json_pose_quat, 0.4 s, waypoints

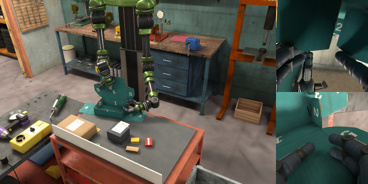R 452 15 1010, -14 -45 -88, 2 -89 45, 21, tips 0 -20 146, 12 19 147, -12 19 147. L 464 209 911, 6 -99 -10, 98 8 -16, 43, tips 0 29 144, 12 -30 146, -12 -34 147. Base. Camera 1796 1015 1968, -76 -39 -52, -44 90 -4
{"right": {"position": [0.452, 0.015, 1.010], "rotation": [0.233, 0.970, -0.007, -0.069], "gripper": 0.021, "thumb": [0.000, -0.020, 0.146], "index": [0.012, 0.019, 0.147], "middle": [-0.012, 0.019, 0.147]}, "left": {"position": [0.464, 0.209, 0.911], "rotation": [0.450, 0.461, 0.581, -0.498], "gripper": 0.043, "thumb": [0.000, 0.029, 0.144], "index": [0.012, -0.030, 0.146], "middle": [-0.012, -0.034, 0.147]}, "base": [0.000, 0.000, 0.000]}

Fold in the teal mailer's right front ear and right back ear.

{"left": {"position": [0.462, 0.207, 0.903], "rotation": [0.453, 0.464, 0.581, -0.492], "gripper": 0.056, "thumb": [0.000, 0.036, 0.145], "index": [0.012, -0.036, 0.147], "middle": [-0.012, -0.037, 0.147]}}
